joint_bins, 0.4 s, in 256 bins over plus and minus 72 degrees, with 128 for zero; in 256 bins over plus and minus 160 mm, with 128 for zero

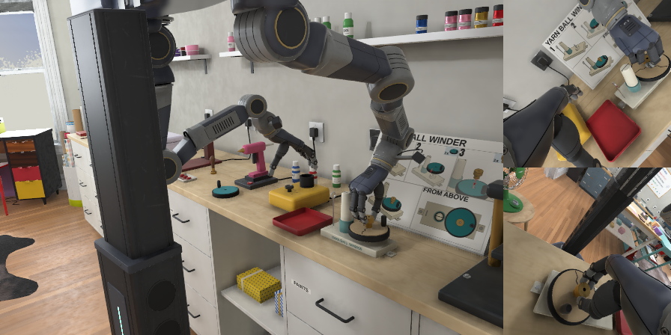R joints 8 69 -126 27 -46 88 28, 474 -156 87, 0 0 -100, -96 29 0, 19, tips 15 29 124, 24 64 126, 6 61 125, -10 43 56, -22 42 51. L joints -12 2 -6 109 2 -74 -3, 435 76 186, 0 0 -100, -94 35 0, 96, tips 15 26 115, 21 -120 115, 4 -121 116, -13 -121 113, -28 -116 93. Torso joints 806. Base. Camera -427 -718 522, 64 73 -26, 74 -67 -6

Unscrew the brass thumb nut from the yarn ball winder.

143 129 132 143 134 113 155 76 128 119 129 129 136 129 128 135 129 128 128 128 128 128 128 128 128 128 128 128 128 128 255 128 128 128 128 128 128 128 128 128 128 128 128 128 128 128 128 128 128 128
